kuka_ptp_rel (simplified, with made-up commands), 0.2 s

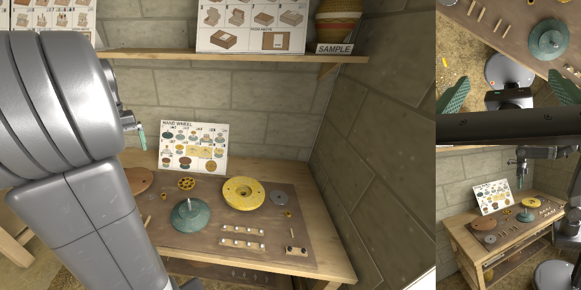R joints -4 10 79 0 91 6, 453 -36 411, 0 0 -100, -3 -100 0, 110. Torso joints 468. Base. Camera -93 -47 730, 72 -44 -54, -52 -85 0

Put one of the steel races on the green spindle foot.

PTP_REL {A1 -2.84, A2 3.56, A3 1.68, A4 -0.05, A5 -5.11, A6 4.60}
